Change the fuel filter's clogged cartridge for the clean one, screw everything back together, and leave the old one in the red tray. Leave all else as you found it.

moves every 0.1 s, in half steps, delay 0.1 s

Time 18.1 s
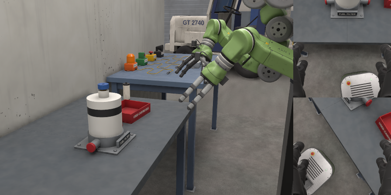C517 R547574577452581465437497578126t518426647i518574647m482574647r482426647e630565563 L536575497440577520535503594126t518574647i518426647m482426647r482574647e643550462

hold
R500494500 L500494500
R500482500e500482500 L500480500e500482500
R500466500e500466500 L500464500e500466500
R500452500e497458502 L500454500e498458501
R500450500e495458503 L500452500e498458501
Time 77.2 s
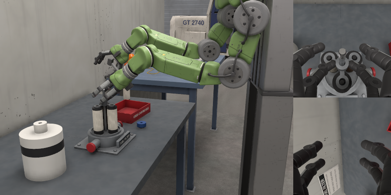C517 R445569602425564518560577476069t518457647i518542646m482543647r482457647e567547588 L453583533429565528537500593059t519537647i518462646m482482649r482519649e569551487

R502498496501498497500i500504500 L501460502e494502502
R506498475502496489500 L501440502e489500505
R507496451503492479500 L500422500e484498508
R509494435503488472500 L500410500
R509498428503488467500 L497408495
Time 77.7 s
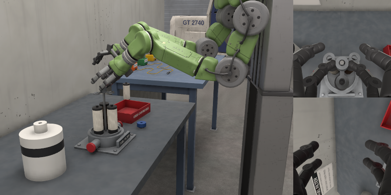C517 R446569595432571516569570481080t518452647i518548646m482548647r482452647e564545588 L453567533429565528537501593059t519537647i518462646m482482649r482519649e567550488

R509498425503486467500 L479428471502494499500
R509496425503486467500 L459456443501486497500
R508496426500484467500 L446482426499482498500
R508496426500484467500 L440498420499480498500
R508496426498484468500 L439504415499478498500
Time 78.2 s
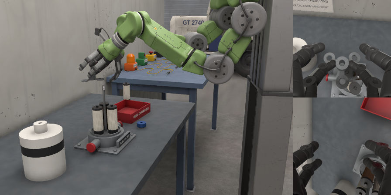C517 R448569574455589511589546493080t518452647i518548646m482548647r482452647e550539584 L443555520428566521528500596059t519537647i518462646m482482649r482519649e557548491

R508496426498484468500 L440504417500478500500
R510498427497484469500 L440504417500478500500
R510498427495482470500 L440504417498478501500
R509500428495482470500 L440502420499480503500
R508508431495484470500 L441504422499480503500
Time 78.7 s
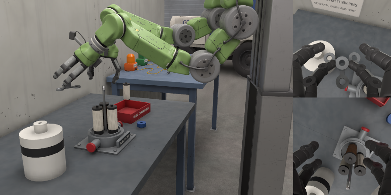C517 R451569554482598504598518508080t518452647i518548646m482548647r482452647e535529576 L426556496425566507508499600059t519537647i518462646m482482649r482519649e544547491

R508528438496486474500 L445504424499480503500
R507548451494488480500 L449502431499482503500
R506548472495492489500 L462502448498486504500
R505538492 L476500466498490504500
R506520501 L490498485499494503500
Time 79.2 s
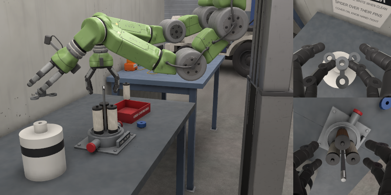C517 R453579540501600501598499518080t518452647i518548646m482548647r482452647e524523569 L412558478424565495493499600059t519537647i518462646m482482649r482519649e533544488

R504504502498500501500
hold
hold
hold
hold
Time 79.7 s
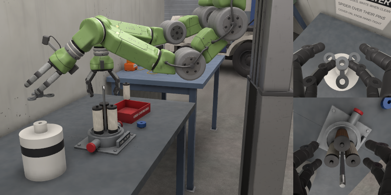C517 R453581540500600500598500518080t518452647i518548646m482548647r482452647e525525569 L411557476424564494491499600059t519537647i518462646m482482649r482519649e531544487

hold
R502496503 L502498503
hold
hold
hold
R503516501t500503500i500497500m500498500r500503500
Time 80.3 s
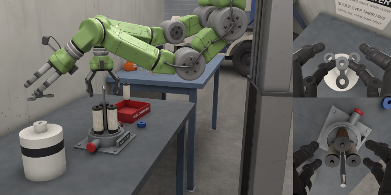C517 R453581540500600500598500518080t518452647i518548646m482548647r482452647e524525569 L411557476424564494491499600059t519537647i518462646m482482649r482519649e531544487

R504534502500502500500t500509500i500491500m500492500r500508500
R504546502t500512500i500488500m500489500r500512500
R504546502499502503500t500510500i500488500m500488500r500512500
R504538502499504503500t500511500i500488500m500488500r500512500
R504526502t500512500i500488500m500488500r500512500
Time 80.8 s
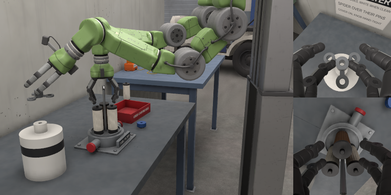C517 R453590540500600500599500517057t518464647i518537646m482538647r482463647e525528569 L411558476424564494491499600059t519537647i518462646m482482649r482519649e531544487

R502514503t500513500i500488500m500487500r500512500
Rt500513500i500488500m500487500r500512500
R503498501500498500500t500506500i500490500m500493500r500507500
Rt500505500i500495500m500494500r500505500
R503498501500498500500t500505498i500496498m500494498r500505498
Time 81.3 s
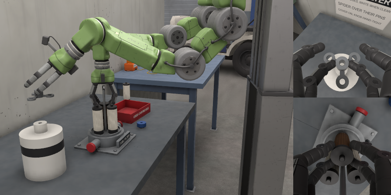C517 R453594541500600500599500516023t518481647i518520647m482520647r482480647e525529569 L411558476424564494491499600059t519537647i518462646m482482649r482519649e531544487

Rt500513495i500486494m500484493r500516494
Rt500516493i500480491m500479491r500520491
Rt500514494i500482493m500482492r500517493
R501494502500498500500i500483494 L504496502
Rt499514494i500481492m500480491r500518492
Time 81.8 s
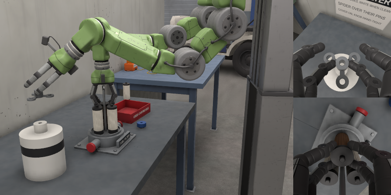C517 R453594540500600500599500517017t519484646i518517645m482517646r482484645e525529569 L411558476424564494491499600059t519537647i518462646m482482649r482519649e531544487

R501486502t499512495i500483493m500482493r500516494
R503480501m500483493
R503472501t499514494i500481492m500480492r500518493
R504468502t499516493i500478490m500478490r500521491
R502452506t499518492i500476489m500475488r500523489
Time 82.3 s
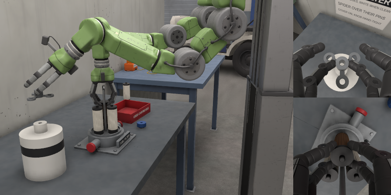C517 R453592540500600500598500518016t519484646i518516645m482516646r482484645e525529569 L411558476424564494491499600059t519537647i518462646m482482649r482519649e531544487

R505448516500500500500t499516493i500478490m500477490r500521490
R504460547t499515493i500480490m500479490r500520491
R507476581t499514494i500480491m500480491r500519492
R514488600i500481491r500518492
R522498605i500481492
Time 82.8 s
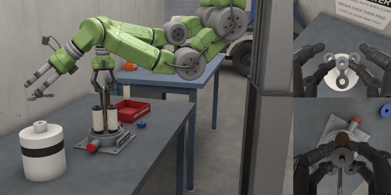C517 R453581550499600500598501518014t519486645i518515645m482515645r482485645e527527574 L411557476424564494491499600059t519537647i518462646m482482649r482519649e531544487

R529504605m500481492
R533506604
R535508603
R535508603
R534508602
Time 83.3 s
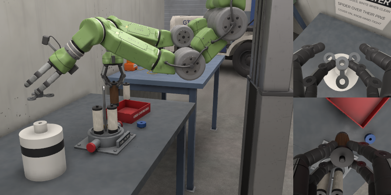C517 R460582579499600500598501518014t519486645i518515645m482515645r482485645e537531585 L411557477424564494491499600059t519537647i518462646m482482649r482519649e531544487

R532508603
R532514603
R532522598
R526548578t499513494i500482492r501517493
R520574554
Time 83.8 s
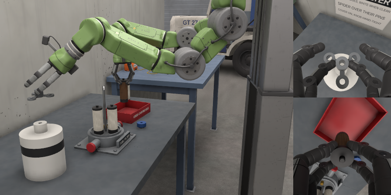C517 R469586607500600499598500518014t519486645i518515645m482515645r482485645e544533593 L411557477424564494491499600059t519537647i518462646m482482649r482519649e531544487

R512580526e504520507
R504570507e501514502
R502550499t499514494i501481491r501518492
R501530497
hold
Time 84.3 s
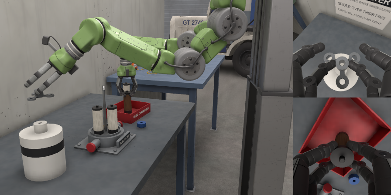C517 R471605614500600500598500518014t519486645i518515645m482515645r482485645e546538595 L411558477424564494491499600059t519537647i518462646m482482649r482519649e531544487

R503502498
hold
hold
Rt499510496i501485494m501485494r501514495
R501500502500498500500t500504499i500495499m500495499r500505499
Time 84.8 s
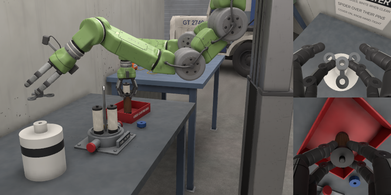C517 R471606614500600500598500518014t519486645i518515645m482515645r482485645e546538595 L411557477424564494491499600059t519537647i518462646m482482649r482519649e531544487

Rt500499500i500501500m500501500r500499500
Rt500499500i500501500m500501500r500499500
Rt500498500i500501500m500501500r500499500
R502500499500498500500t500498500i500502500m500502500r500498500
Rt500494500i500506500m500506500r500494500
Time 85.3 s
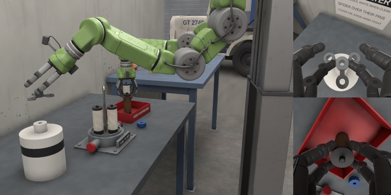C517 R471606614500600500598500519019t519483646i518518646m482518646r482483646e546538595 L411557477424564494491499600059t519537647i518462646m482482649r482519649e531544487

Rt499486500i500514500m500514500r500486500
Rt499483501i500518501m500517501r500483501
Rt500482501i500519501m500518501r500481501
Rt500483500i500518500m500518500r500482500
Rt500488500i500512500m500513500r500487500
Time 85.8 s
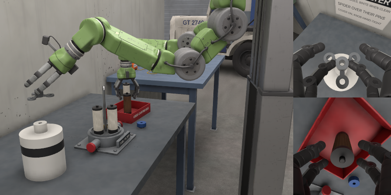C517 R471606614500600500598500520061t519461647i518538647m482538647r482462647e546538595 L411557477424564494491499600059t519537647i518462646m482482649r482519649e531544487

hold
hold
hold
hold
R502474499
R504448502
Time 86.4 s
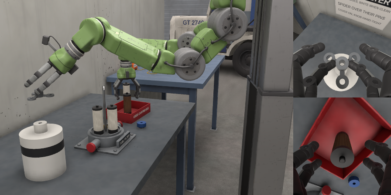C517 R471606614500600500598500520079t518452647i518547647m482548647r482452647e546538595 L411557477424564494491499600059t519537647i518462646m482482649r482519649e531544487

R502432518
R499430539
R495454567
R496486590
R495502600
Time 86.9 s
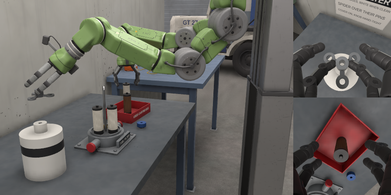C517 R470591625500600500598500520079t518452647i518547647m482548647r482452647e544533598 L411557476424564494491499600059t519537647i518462646m482482649r482519649e531544487

R493504601
R493504601
R495504600
R497502599
R496502598
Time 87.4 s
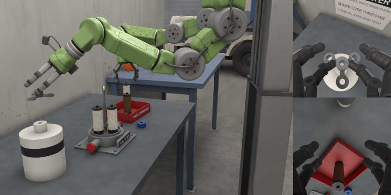C517 R468593653500600499598500520079t518452647i518547647m482548647r482452647e534529611 L411557477424564494491499600059t519537647i518462646m482482649r482519649e531544487

R496504588
R495502574
R498500553
R500500533
R501498513
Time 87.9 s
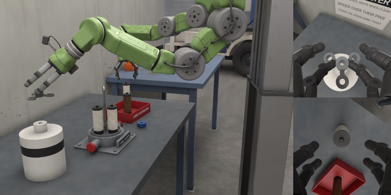C517 R466594673500600499598500520079t518452647i518547647m482548647r482452647e527522625 L411557477424564494491500600059t519537647i518462646m482482649r482519649e531544487

hold
hold
R502498499
hold
R502502499t500503500i500497500m500497500r500503500
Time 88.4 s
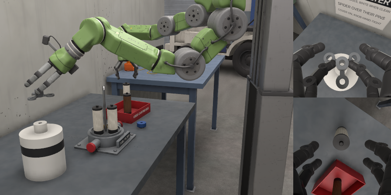C517 R466594674500600500598500520079t518452647i518547647m482548647r482452647e526521626 L411557477424564494491499600059t519537647i518462646m482482649r482519649e531544487

R500514500t500509500i500492500m500492500r500508500
R501528502500502500500t500512500i500488500m500488500r500512500
R499538503t500511500i500488500m500488500r500512500
R499540503500502500500t500512500i500488500m500488500r500512500
R499532503501502502500t500512500i500488500m500488500r500512500
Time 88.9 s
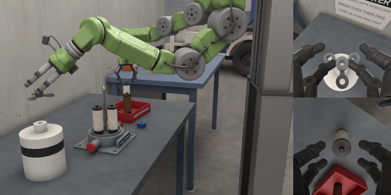C517 R466601675500600500598500519054t518466647i518535647m482535647r482465647e525521627 L411557477424564494491500600059t519537647i518462646m482482649r482519649e531544487

R501522502501502502500t500513500i500488500m500488500r500512500
R503510501t500513500i500488500m500487500r500512500
Rt500506500i500489500m500489500r500511500
R502498499t500505500i500494500m500494500r500505500
Rt500503499i500498499m500497499r500502499
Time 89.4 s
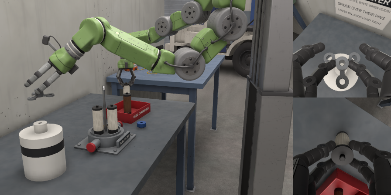C517 R465606676500600500598500518021t519482647i518519647m482520647r482480647e523522629 L411557477424564494491500600059t519537647i518462646m482482649r482519649e531544487

R502498496500498500500t500516493i500482491m500480491r500520491
Rt500525487i500467482m500465481r500535482
Rt500520490i500474487m500471486r500527487
R502496499500498500500t499516493i500478490m500476489r500523490
Rt498513494i500479491m500477490r500522490
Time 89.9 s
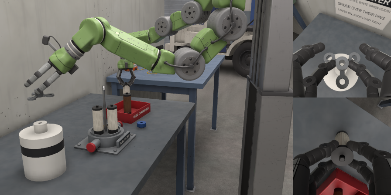C517 R465606676500600500598500519012t520487645i518515645m482517646r482483646e523522629 L411557477424564494491500600059t519537647i518462646m482482649r482519649e531544487

R502494499
R503484498
R503472498
R502458496i500480492m500478491r500522491
R502450492t498514494i500479491m500476490r500523490
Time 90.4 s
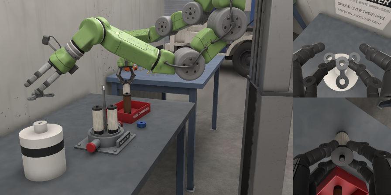C517 R465602676500600500598500519013t520487645i518515645m482517646r482483646e524521628 L411557477424564494491500600059t519537647i518462646m482482649r482519649e531544487

R501456487t498516492i500476488m500473487r500526488
R501468487t498518491i500473486m500471485r500528486
R500482493t498519491i500472486m500470485r500529486
R501492497
Rt498518491
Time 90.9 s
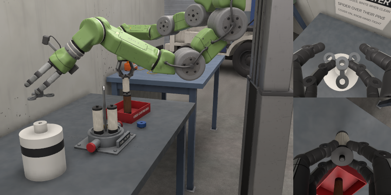C517 R465594674500600500598500519012t520488645i518515645m482517646r482483646e525521626 L411557477424564494491500600059t519537647i518462646m482482649r482519649e531544487

Ri500474487r500528486
R504494495t498517492m500472487r500528487
R502474480
R498452463
R496434446i500475488r500527487
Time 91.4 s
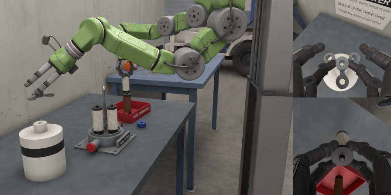C517 R465590671500600500598500519012t520487645i518515645m482517646r482483646e526521625 L411557477424564494491500600059t519537647i518462646m482482649r482519649e531544487

R495422432
R493422422
R492432413
R490454402497500499500
R488474396
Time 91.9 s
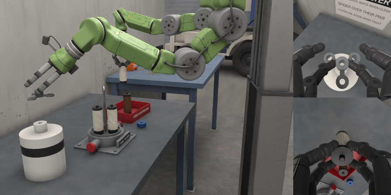C517 R463572651499600501598501519012t520487645i518515645m482517646r482483646e529519614 L411557477424564494491500600059t519537647i518462646m482482649r482519649e531544487

R490490390
R489498389e504504455
R489500389e504502457 Le497502499
R489498389497502499500
R491498389
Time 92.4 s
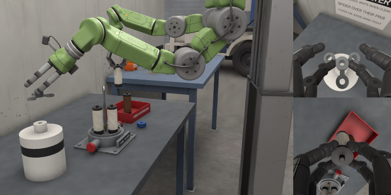C517 R459570621500600500598500519012t520487645i518515645m482517646r482483646e532521601 L411558477424564494491500600059t519537647i518462646m482482649r482519649e531544487

R490496390497500499500
R490500390
R490502390
R490508390
R489514393
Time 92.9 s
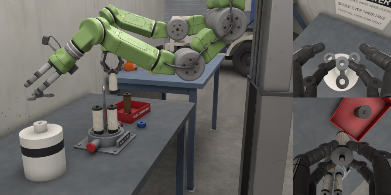C517 R456570591500600499598500519012t520487645i518515645m482517646r482483646e532523590 L411557477424564494491500600059t519537647i518462646m482482649r482519649e531544487

R488522396
R491528397
R491530397497502502500
R493530396
R498524397
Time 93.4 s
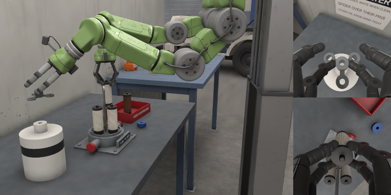C517 R453578562500600498598500518012t520487645i518515645m482517646r482483646e528526580 L411557477424564494491499600059t519537647i518462646m482482649r482519649e531544487

R501518400
R503526422
R505536452
R505532478
R502522496
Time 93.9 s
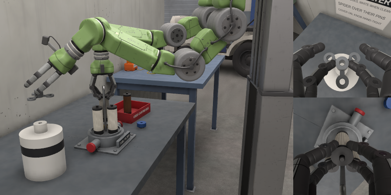C517 R453586540500600498598500518012t520487645i518515645m482517646r482483646e525527570 L411557476424564494491499600059t519537647i518462646m482482649r482519649e531544487

R502510503
hold
hold
hold
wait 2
R502498503
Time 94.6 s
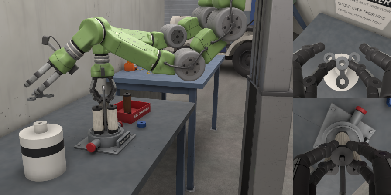C517 R453588540500600498598501518012t520487645i518515645m482517646r482483646e525529570 L411557476424564494491499600059t519537647i518462646m482482649r482519649e531544487

hold
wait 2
R502500503499500498500
R503504505
R503508505
R503510505
